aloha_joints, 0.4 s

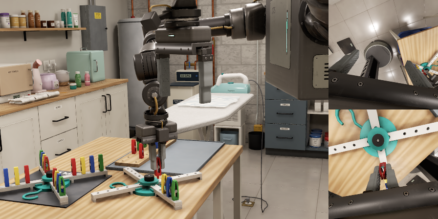R joints 86 12 -110 103 -71 -8 60, 455 -90 93, 1 0 -100, -87 -49 0, 15. L joints 137 48 -120 136 -73 25 -149, 383 312 355, 0 0 -100, 60 -80 0, 110. Torso joints 839. Base. Camera 400 1124 469, 2 -98 -17, -100 -2 -3
[2.384, 0.834, -2.099, 2.372, -1.269, 0.441, -2.609, 1.00, 1.508, 0.204, -1.920, 1.790, -1.231, -0.143, 1.056, 0.13, 0.839, 0.000, 0.000, 0.000]

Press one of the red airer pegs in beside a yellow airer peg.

[2.385, 0.836, -2.099, 2.373, -1.269, 0.441, -2.610, 1.00, 1.479, 0.172, -1.922, 1.762, -1.226, -0.153, 1.082, 0.00, 0.839, 0.000, 0.000, 0.000]
